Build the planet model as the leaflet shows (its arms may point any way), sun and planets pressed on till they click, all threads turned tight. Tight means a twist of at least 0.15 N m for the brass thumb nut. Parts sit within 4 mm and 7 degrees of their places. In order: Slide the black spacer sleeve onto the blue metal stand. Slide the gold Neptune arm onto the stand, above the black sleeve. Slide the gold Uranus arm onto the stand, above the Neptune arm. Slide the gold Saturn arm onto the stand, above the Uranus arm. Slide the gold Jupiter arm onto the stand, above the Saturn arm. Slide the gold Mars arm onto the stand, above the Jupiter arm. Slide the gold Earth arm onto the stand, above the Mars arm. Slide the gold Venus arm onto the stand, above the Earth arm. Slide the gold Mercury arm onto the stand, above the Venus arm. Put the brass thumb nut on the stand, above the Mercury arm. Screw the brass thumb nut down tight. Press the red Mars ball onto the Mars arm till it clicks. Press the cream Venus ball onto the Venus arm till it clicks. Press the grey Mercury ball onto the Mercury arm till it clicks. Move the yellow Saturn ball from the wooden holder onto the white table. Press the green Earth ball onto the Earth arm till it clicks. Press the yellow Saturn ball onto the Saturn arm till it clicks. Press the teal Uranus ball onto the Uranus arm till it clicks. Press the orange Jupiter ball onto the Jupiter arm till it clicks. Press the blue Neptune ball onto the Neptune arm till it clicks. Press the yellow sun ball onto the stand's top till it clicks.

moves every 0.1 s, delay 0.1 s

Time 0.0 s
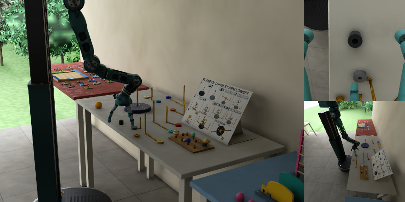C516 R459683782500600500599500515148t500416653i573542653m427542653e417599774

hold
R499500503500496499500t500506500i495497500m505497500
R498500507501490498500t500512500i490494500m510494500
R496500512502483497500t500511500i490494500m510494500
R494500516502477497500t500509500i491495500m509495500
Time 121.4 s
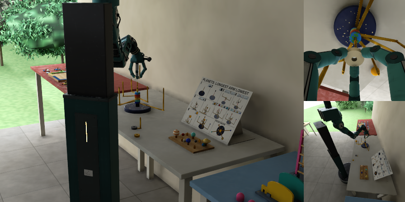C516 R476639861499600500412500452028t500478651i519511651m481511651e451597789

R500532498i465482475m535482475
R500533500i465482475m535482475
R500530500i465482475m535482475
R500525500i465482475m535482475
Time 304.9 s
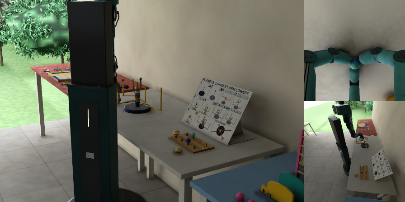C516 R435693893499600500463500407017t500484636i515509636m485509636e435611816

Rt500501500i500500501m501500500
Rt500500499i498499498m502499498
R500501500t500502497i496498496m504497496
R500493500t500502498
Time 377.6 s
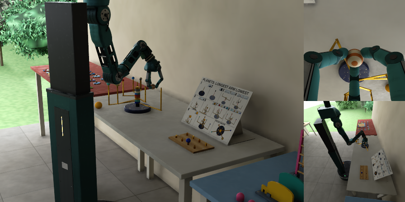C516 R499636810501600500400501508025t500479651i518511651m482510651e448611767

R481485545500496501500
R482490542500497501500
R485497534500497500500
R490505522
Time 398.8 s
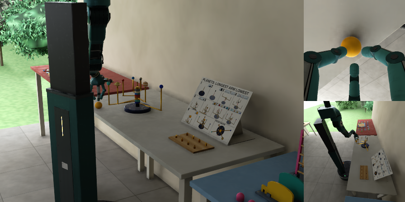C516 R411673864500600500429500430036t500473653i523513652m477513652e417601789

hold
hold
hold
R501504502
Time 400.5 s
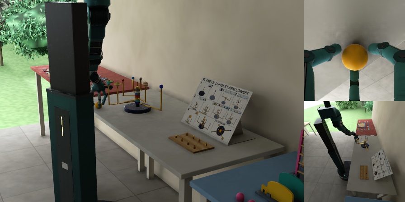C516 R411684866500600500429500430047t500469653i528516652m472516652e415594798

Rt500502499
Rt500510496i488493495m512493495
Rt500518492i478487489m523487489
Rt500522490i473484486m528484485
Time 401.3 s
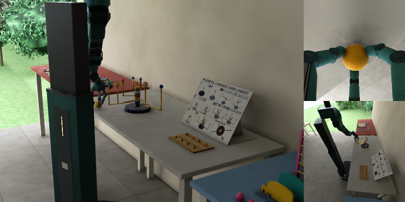C516 R411681866500600500429500430041t500473652i526515652m475515652e416598794

R506457502500504500500
R511453505499506500500
R520456509499508500500
R529461515500510500500
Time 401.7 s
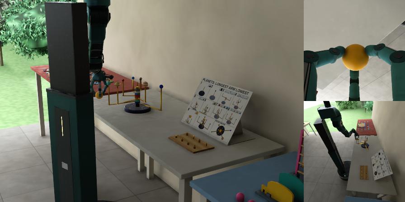C516 R415662867500600500424500435041t500473652i526515652m475515652e419600792

R537467518499511500500
R540472519499511500500
R542475519500511499500
R543475519500511499500
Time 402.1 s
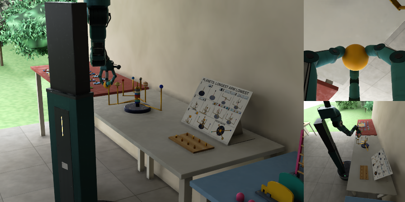C516 R431649874500600500414499448041t500473652i526515652m475515652e425594801

R543474512500512500500
R543473502500512500500
R543473491500512500500
R541474481500511499500
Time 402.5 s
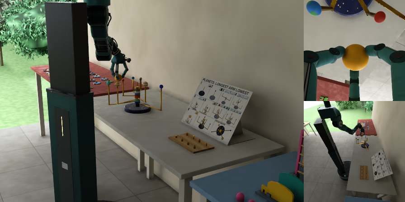C516 R449637877500600500407500464041t500473652i526515652m475515652e433589805

R540475476500510499500t500519492i473486486m527486486
R539476475500509500500i473486486m527486486
R538480477499508500500i473486486m527486486
R535486479499507500500i473486486m527486486
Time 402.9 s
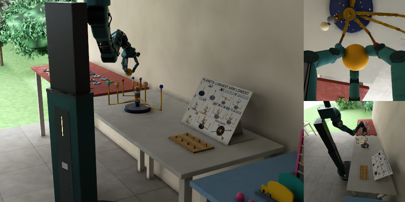C516 R466627867500600501402500478041t500473652i526515652m475515652e441592802

R527495484499505500500i473486486m527486486
R517505490499503500500i473486486m527486486
R508508495i473486486m527486486
R502505498500501499500i473486486m527486486
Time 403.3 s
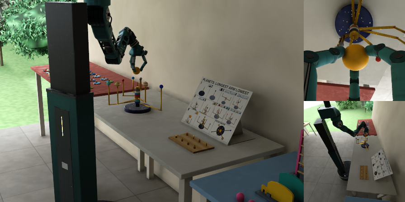C516 R476626861499600500401499485041t500473652i526515652m475515652e445594799

Ri473486486m527486486
Ri473486486m527486486
Ri473486486m527487486
R500504500i473486486m527487486
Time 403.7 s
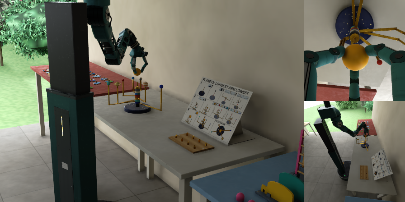C516 R477627861500600500401500485041t500473652i526515652m475515652e445594799

R500512500i473486486m527487486
R500518500i473486486m527487486
R500520500i473486486m527487486
R500517500i473486486m527487486
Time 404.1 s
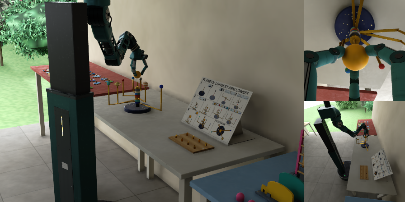C516 R477633861500600500401500485041t500473652i526515652m475515652e444596797

R500512500i473486486m527487486
R500508500i473486486m528487486
R500507500i473486486m528487486
R500505500i473486486m528487486
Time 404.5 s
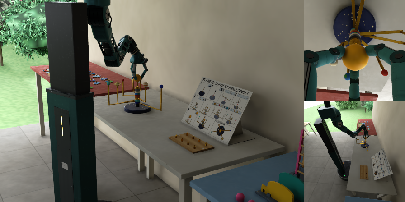C516 R477637861500600500401500485041t500473652i526515652m475515652e444596797

Ri473486486m528487486
Ri473486486m528487486
Ri473487486m528487486
Ri473487486m528487486
R500503500i473487486m528487486
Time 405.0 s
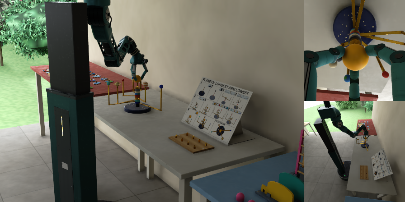C516 R477638861500600500401500485041t500473652i526515652m475515652e444597796

R500508500i473487486m528487486
R500510500i473487486m528488485
R500509501i473487486m528488485
R499509501i473487487m528488486
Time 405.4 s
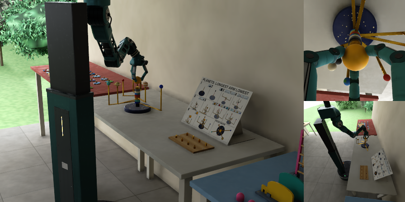C516 R477640861500600500401500485041t500473652i526515651m475515651e444597796

R499512500i473487487m527488486
Ri473487487m527488487
R499512501t500520491
R499511501
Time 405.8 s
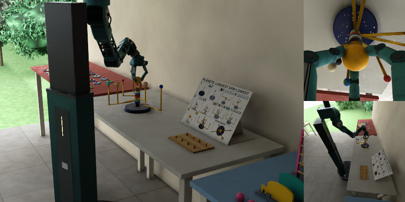C516 R477641861501600501401501485040t500474651i526515651m475514651e444597796

hold
R501502503500500500500
hold
hold
hold
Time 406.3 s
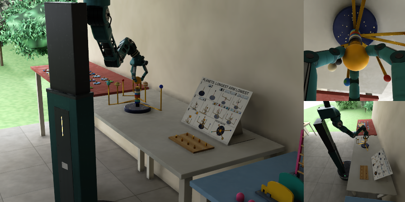C516 R477641861500600500401500485040t500474651i526515651m475514651e444597796

hold
R501501501500500500500
hold
hold
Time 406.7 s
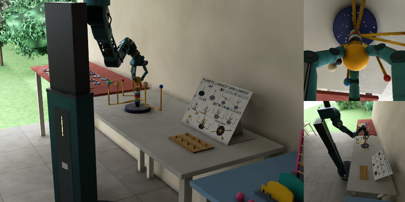C516 R477641861500600500401500485041t500474651i526515651m475515651e444597796

hold
Rt500513495i482490493m517490493
Rt500503499i496497499m504497499
Rt500499500i501500500m499500500
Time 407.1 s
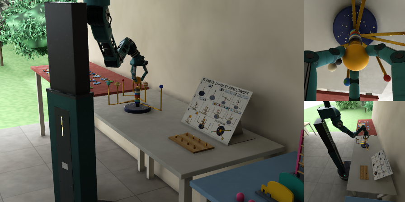C516 R477641861500600500401500485042t500473652i527515652m474515652e444597796

Rt500499500i501501500
Rt500498500i501501500m499501500
R500501501t500498500i501501500m498501500
Rt500494500i503502500m496502500
Rt500494500i504502500
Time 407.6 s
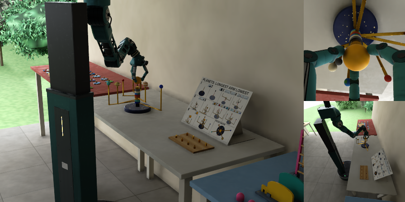C516 R477641861500600500401500485047t500470652i530517652m472516652e444597796

Ri504502500
Rt500497501i501501501m498501501
R500497500i499499501
R500490499
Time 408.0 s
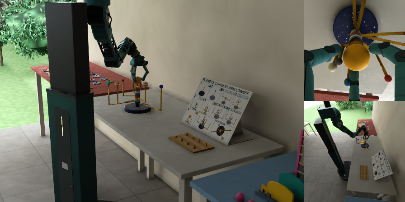C516 R477641861500600500401500485057t500464652i533519652m469518652e444597796

R499481498
R499471498
R500469493499499500500
R502480475499497501500
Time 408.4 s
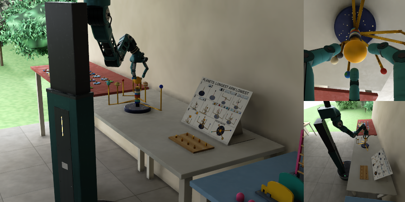C516 R477631860501600501401501485056t500464653i532518653m468518653e444596797

R503493457500497501500
R503500448500498500500
R503502447
R502503449
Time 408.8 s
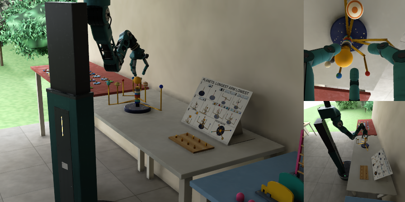C516 R477628842500600501402501482056t500464653i531518653m468518653e443606783

R501503450499501500500
R500502450499503500500
R501502449499503500500
R501503449499504501500
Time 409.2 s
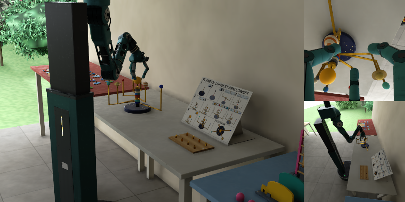C516 R477629821501600501401501484056t500464653i531518653m468518653e441613767

R501503451499504501500
R500502455499504500500
R499502463499504500500
R499501473499504500500
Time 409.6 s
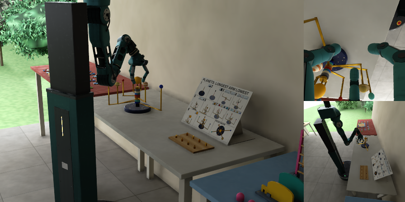C516 R477629800500600501401500490056t500464653i531518653m468518653e437616753

R499501483
R500501492499501500500
hold
hold
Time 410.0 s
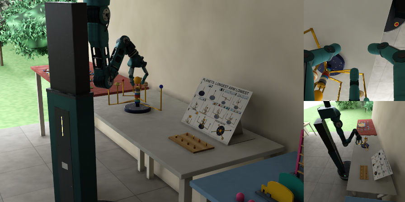C516 R477630794500600500400500493056t500464653i531518653m468518653e435616750

hold
hold
hold
hold
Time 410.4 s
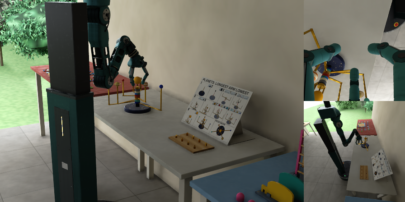C516 R477630794500600500400500493056t500464653i531518653m468518653e435616750

hold
hold
hold
hold
